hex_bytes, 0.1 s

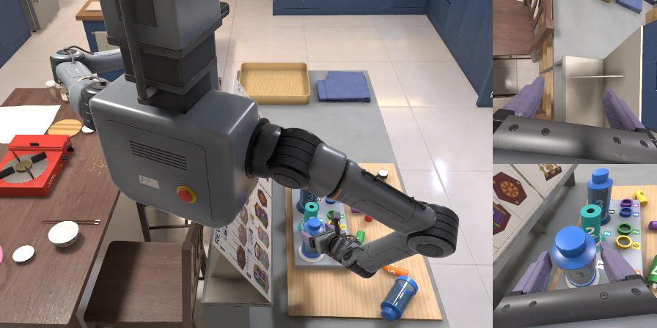R 202 1139 978, -31 49 81, 93 0 36, 78. L -190 915 1468, 42 83 38, 91 -36 -21, 94. Base. Camera 1304, -2 65 76, 100 2 0

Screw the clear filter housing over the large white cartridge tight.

8667FF7518027CA7D12AF800800800800800800000800800800
